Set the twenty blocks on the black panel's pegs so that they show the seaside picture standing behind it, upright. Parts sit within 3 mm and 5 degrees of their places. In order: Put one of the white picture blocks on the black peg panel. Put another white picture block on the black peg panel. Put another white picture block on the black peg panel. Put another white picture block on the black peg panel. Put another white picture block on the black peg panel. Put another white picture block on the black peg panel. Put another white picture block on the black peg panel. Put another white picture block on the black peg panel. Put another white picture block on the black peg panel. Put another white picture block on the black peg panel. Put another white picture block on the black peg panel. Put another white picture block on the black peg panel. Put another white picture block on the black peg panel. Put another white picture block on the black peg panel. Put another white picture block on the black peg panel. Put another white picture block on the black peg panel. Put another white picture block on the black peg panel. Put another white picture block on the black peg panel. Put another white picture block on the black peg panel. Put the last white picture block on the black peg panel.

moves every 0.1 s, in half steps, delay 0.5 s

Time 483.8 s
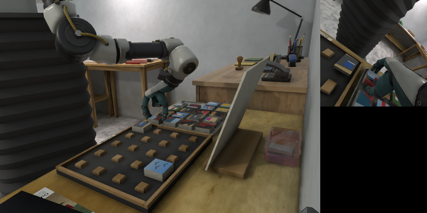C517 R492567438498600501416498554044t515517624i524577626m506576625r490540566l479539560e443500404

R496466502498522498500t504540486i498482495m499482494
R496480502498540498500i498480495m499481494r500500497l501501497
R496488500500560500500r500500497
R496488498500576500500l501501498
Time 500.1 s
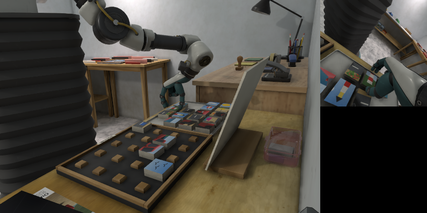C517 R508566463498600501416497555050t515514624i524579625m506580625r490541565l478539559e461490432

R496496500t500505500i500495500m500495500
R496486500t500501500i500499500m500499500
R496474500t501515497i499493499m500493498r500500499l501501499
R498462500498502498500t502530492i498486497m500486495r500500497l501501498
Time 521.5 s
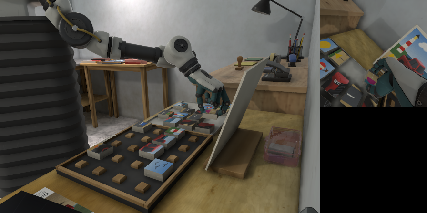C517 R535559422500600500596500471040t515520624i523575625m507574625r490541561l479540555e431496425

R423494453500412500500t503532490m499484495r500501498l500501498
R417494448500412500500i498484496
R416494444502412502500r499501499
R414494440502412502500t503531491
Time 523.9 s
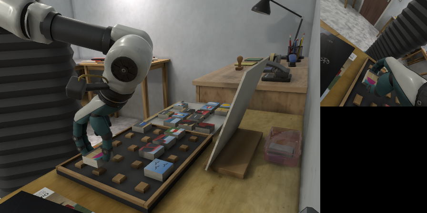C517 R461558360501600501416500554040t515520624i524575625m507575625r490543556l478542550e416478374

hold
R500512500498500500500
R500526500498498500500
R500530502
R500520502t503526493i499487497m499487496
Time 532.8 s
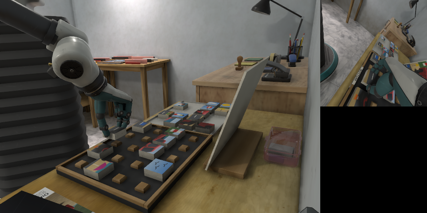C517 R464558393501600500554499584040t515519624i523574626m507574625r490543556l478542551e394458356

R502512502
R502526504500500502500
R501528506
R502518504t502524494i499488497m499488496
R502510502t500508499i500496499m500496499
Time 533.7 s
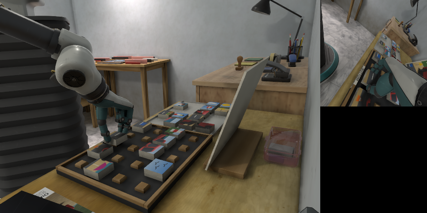C517 R465564393500600500554500584040t515519624i523574625m506574625r490543556l478542551e391467360

R502492502i500501500m500501500
R500486502t500498500
R500478502t500496499i500501500m500501500r500499502l500499501
R501468506t500498500i500501500m500501500r501496503l500500503
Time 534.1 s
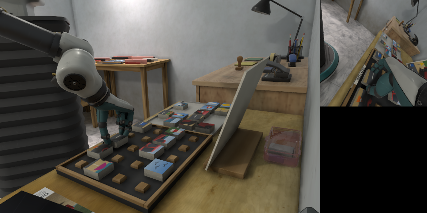C517 R465564393500600500554500584048t515516624i524578625m506579625r490543556l478542551e391468361

R507466513t500499500r500499505l500499503
R517474530t500501500r500499503l501498506
R530486550t500502500r500501505
R546496576r500499505l500500503
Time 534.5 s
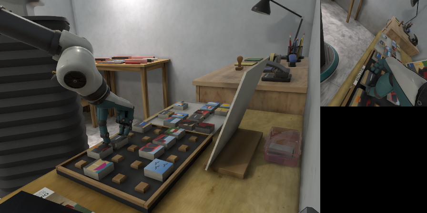C517 R465562393500600500554500584051t515513624i524579625m506579625r490543556l478542551e392465359

R558498593r500499505l500500502
R565502604r500500502
R565504604r500500501
R565506604
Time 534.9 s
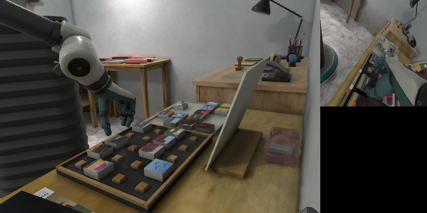C517 R469558400500600500554500584052t515513624i524580625m506580625r490541562l478539558e392465360

R563504602l501500501
R563504602
R563506600
R558508593
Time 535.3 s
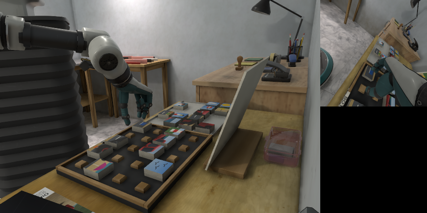C517 R481559420500600500554500584051t515514624i524580625m506580625r490540566l478539559e394488380

R547508580
R535506560
R524504539
R512502519
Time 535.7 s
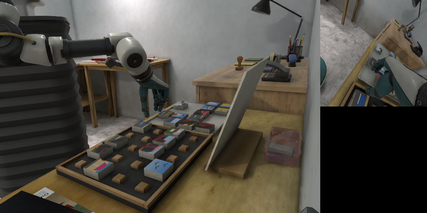C517 R493560437499600500554500584051t515514624i524580625m506580625r490540566l479539560e404501405

hold
hold
hold
hold
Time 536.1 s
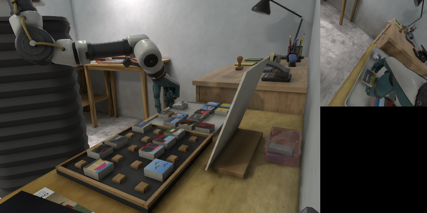C517 R501562450499600500554500584051t515514624i524580625m506580625r490540566l479539560e412503420

hold
R496496500
hold
hold
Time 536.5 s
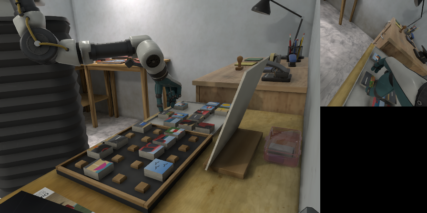C517 R501562450500600500554500584051t515514624i524580625m506580625r490540566l479539560e412503421

R500498500
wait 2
R498510502502498498500
R498522500502498496500
R498526500502500496500
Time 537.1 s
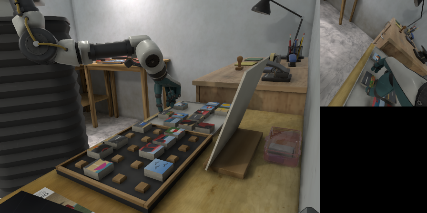C517 R501562450500600500554500584051t515514624i524580625m506580625r490540566l479539560e412503420

R498520500
R498510502
Rt500506500i500494500m500494500
R502498502t500504500i500498500m500498500
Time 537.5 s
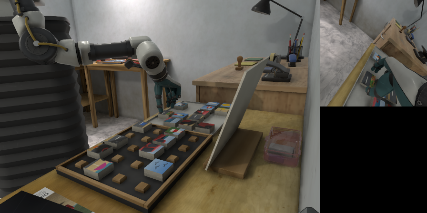C517 R501564450501600501553499585051t515514624i524580625m506580625r490540566l479539560e412503420

R502496502t501516498i499492499m500492498r500500498l500500498
R500486500t500499500i500495500m500494500r500501500l500499500
R498474500t500504500i500497500m500497500
R496462498498502502500t501520496i499491499m499491498r500500499l500500499
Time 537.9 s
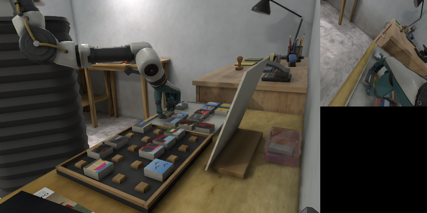C517 R501568450501600502553498585049t515515624i524579625m506579626r490540566l479539560e412503420

R494458495496508504500t503537489i499486497m499486495r500500497l501500497
R486464480496524502500t504540486i498482495m499483493
R474478463498542502500t504540486i498479495m500480493r500500497l501501497
R458486441500566500500r500500497l501500497
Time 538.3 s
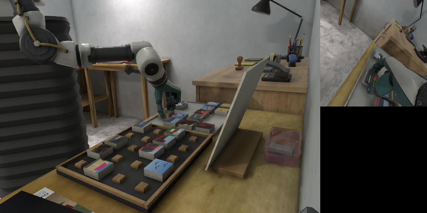C517 R501565450502600502553498584043t515517625i524574625m506575626r490541566l479539559e412503420

R450486426500584500500l500500498
R443486417500592498500t504538486i499480495r500500497l500500498
R445488417500594498500t503536487i499482495m499482494l500500498
R447492415500594500500t503534489i498483496m499483495r500501497l500501498
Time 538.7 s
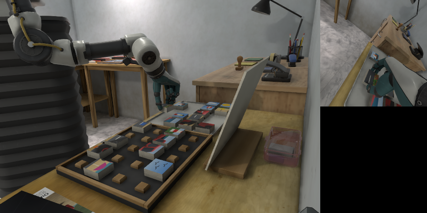C517 R499559446500600499566500576040t515520624i523575625m506575625r490540563l479539556e406503417

R449494418500594500500t503532490i498484496m499484495
R447496417498594500500t503531490l500501499
R445498415498596500500t503531491m499485495r499501499l500501499
R447498415498596502500t503530491i498485496
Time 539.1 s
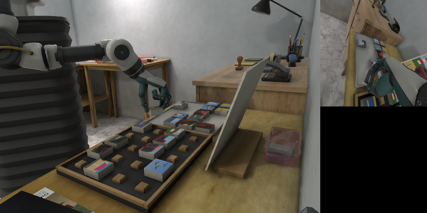C517 R488557430500600500597500525040t515520624i524574625m507574625r490540559l479539553e386503410

R447496415500594502500
R445498415500596502500i499485497r500501499l500501499
R447498415498594502500t503531491i499484497
R448498413498596502500t503533490i499483497m499483495r500501499
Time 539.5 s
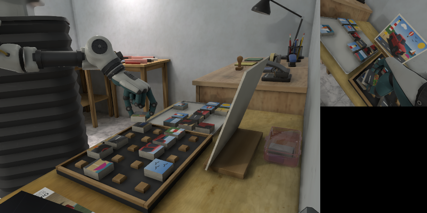C517 R477556413501600501592500462040t515519624i524574625m507575625r490541557l479541552e375501407

R447498415498594502500
R446500413500596502500
R447504415500594504500t503531491m500484495
R451504422500588504500
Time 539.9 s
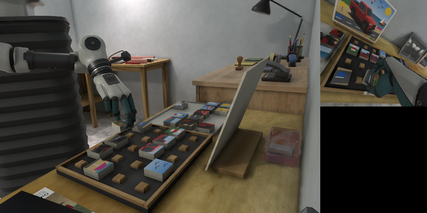C517 R466556396501600501550500414040t515520624i524575625m506575625r490542556l478542551e374499403

R455506432500578504500t503530491i498485496m500485495
R468504450500558502500t503529492
R480502467500538502500
R489500487500518502500t503530491
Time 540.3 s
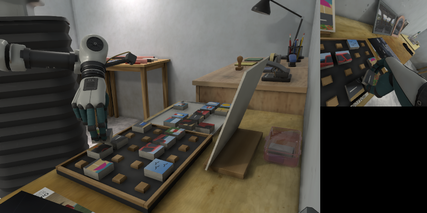C517 R456556379502600501489501401040t515520624i524574626m506575626r490543556l478542550e379495391

Rt503532490i499484496m499484495
R500498502t503533490i499483496
Rt503534489m499483494
hold
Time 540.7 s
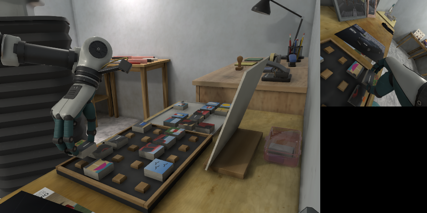C517 R449558368501600500449501414040t515519624i523574625m507574625r490543556l478542550e384489381

hold
hold
R504498502
hold
hold
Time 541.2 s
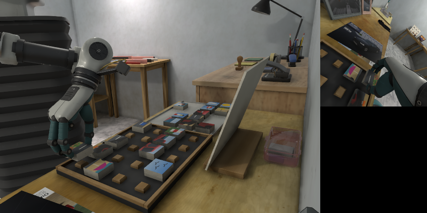C517 R448558367500600500447500415040t515519624i524574625m506574625r490543556l478542550e384488380

hold
R499514506
R497528508
R497528508
R502516504t502526493i498487497m500488496
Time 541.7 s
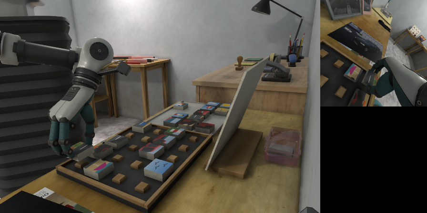C517 R449558367500600500447500415040t515519624i524574625m506574625r490543556l478542550e385489381

R502508500t500509498i499496499m500496499
R502506500t500499500i500501500m500501500
R500502500t500497500i501503500m500503500
R498496502t500496500i501504500m500504500
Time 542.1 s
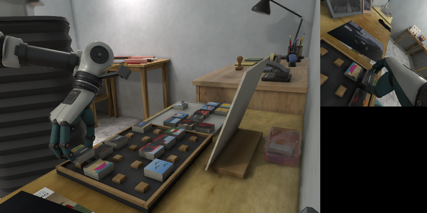C517 R448563368500600500447500415040t515519624i524574625m506574625r490543556l478542550e385491384

R498494502i500503500
R500492502i500501500m500501500
R502486502i500499500m500499500
R502476502
